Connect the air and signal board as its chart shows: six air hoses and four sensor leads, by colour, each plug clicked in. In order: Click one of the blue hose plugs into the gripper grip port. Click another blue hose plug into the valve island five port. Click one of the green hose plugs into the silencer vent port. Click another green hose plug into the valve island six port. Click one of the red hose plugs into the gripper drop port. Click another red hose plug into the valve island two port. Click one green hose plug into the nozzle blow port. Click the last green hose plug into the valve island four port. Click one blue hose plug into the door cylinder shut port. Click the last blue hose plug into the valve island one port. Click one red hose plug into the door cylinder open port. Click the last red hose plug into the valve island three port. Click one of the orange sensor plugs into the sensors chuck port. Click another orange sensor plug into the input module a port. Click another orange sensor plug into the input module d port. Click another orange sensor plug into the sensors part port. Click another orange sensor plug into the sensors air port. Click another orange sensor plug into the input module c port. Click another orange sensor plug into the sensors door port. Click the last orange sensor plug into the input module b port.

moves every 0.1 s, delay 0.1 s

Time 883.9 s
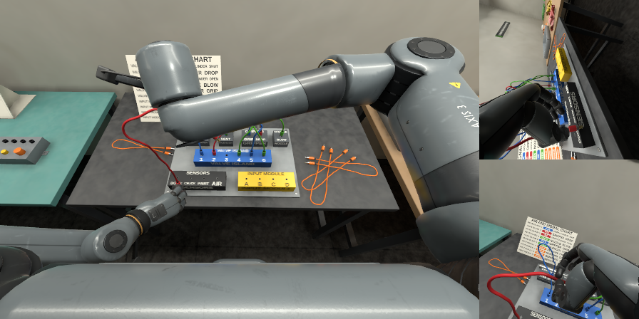C557 R457584341465594504511499599000t518535608i524552609m506545563r486543556e562545317 L443645310477573564408505461024t517474624i525433625m506433625r486432621e371546260 E500557

L500498512
hold
hold
hold
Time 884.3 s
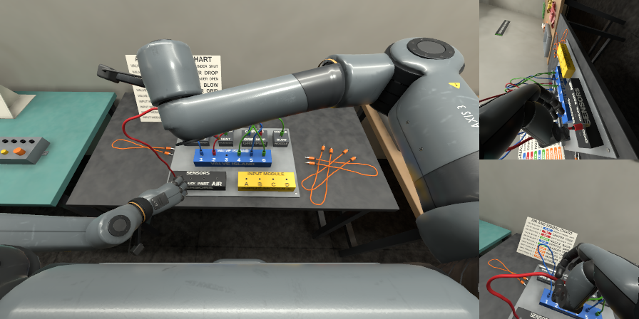C557 R457584342465594504511499599000t518535608i524552609m506545563r486543556e562545317 L443644316477573564408505461024t517474624i525433625m506433625r486432621e372546261 E500557

hold
hold
hold
hold
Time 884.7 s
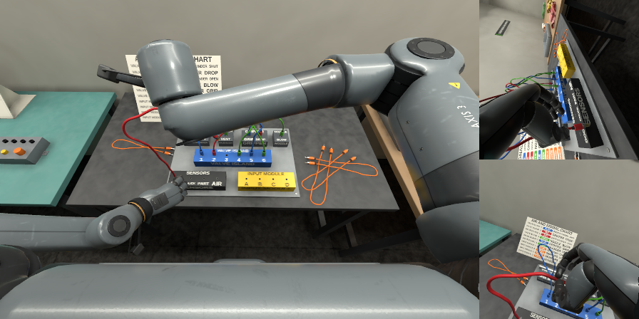C557 R457584342465594504511499599000t518535608i524552609m506545563r486543556e562545317 L443644316477573564408505461024t517474624i525433625m506433625r486432621e372546261 E500557

hold
hold
hold
hold
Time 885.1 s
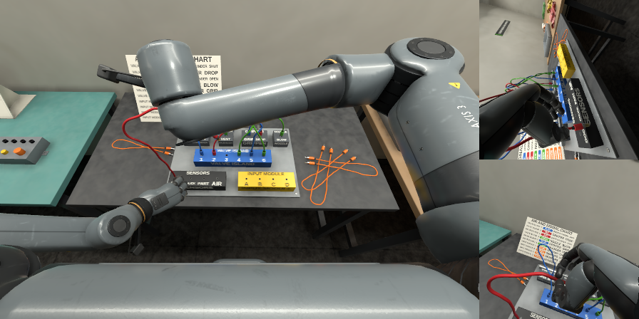C557 R457584342465594504511499599000t518535608i524552609m506545563r486543556e562545317 L443644316477573564408505461024t517474624i525433625m506433625r486432621e372546261 E500557

L499507508495500500500
L498513517490500499500
L498515521488500499500
L498515520489500499500
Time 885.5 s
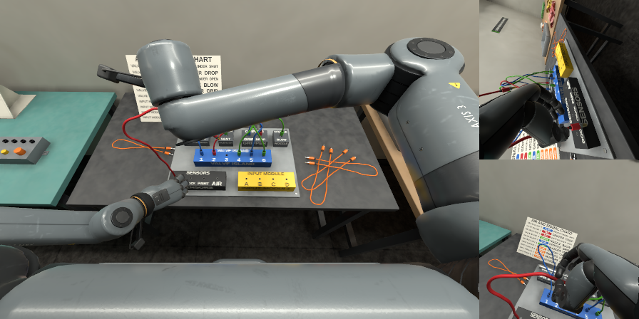C557 R457584342465594505511499599000t518535608i524552609m506545563r486543556e562545317 L442647319478578559408503461024t517474624i525433625m506433625r486432621e372546264 E500557

L498512515491500499500
L498508511493500499500
L499504506
L500501502499500500500
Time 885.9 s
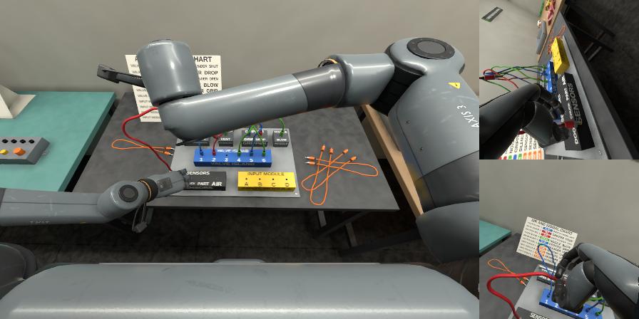C557 R457584342465594504511499599000t518535608i524552609m506545563r486543556e562545317 L442653325479586547408499461024t517474624i525433625m506433625r486432621e374548268 E500557

hold
hold
hold
hold
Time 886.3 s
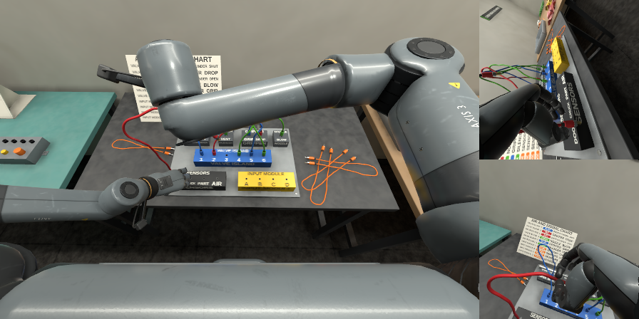C557 R457584342465594504511499599000t518535608i524552609m506545563r486543556e562545317 L442653326479586546408498461024t517474624i525433625m506433625r486432621e374548269 E500557

hold
L501499500
hold
hold
